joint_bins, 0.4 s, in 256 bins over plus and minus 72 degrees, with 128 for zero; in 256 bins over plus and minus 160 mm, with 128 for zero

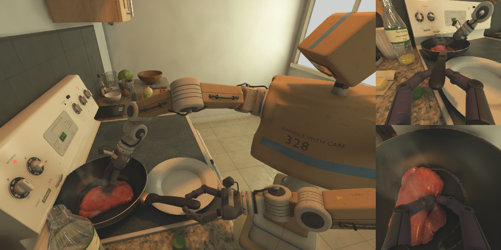R joints 112 16 118 84 55 -18 -71, 498 -617 22, 63 -18 -76, -44 -88 -16, 1, tips 0 -15 142, 0 3 139. L joints 91 -18 -118 68 8 -17 -166, 438 -290 92, 36 -90 -24, -93 -37 0, 23, tips 0 20 146, 0 -20 146. Torso joints 472. Camera 723 -106 552, -72 -47 -51, -54 84 -1

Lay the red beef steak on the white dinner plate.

130 128 129 129 127 130 127 0 128 130 127 128 125 126 128 128 128 128 128 128 128 17 128 128 128 128 128 128 128
